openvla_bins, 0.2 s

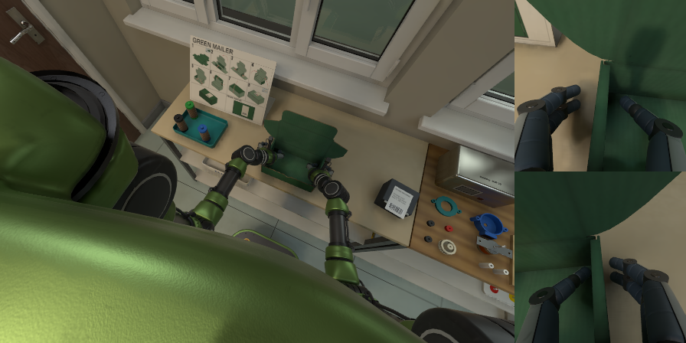R 286 -18 966, 32 -31 90, 90 39 -19, 26, tips 0 -22 145, 12 21 147, -12 21 147. L 71 -106 1005, 26 -33 91, 93 36 -13, 56, tips 0 37 146, 12 -36 147, -12 -36 147. Base. Camera 910, 0 -39 -92

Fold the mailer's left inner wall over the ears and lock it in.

127 127 124 128 128 128 57 128 127 129 128 128 128 128 128 128 127 127 124 128 128 128 117 128 128 128 128 128 128 128 128 128 128 128 128
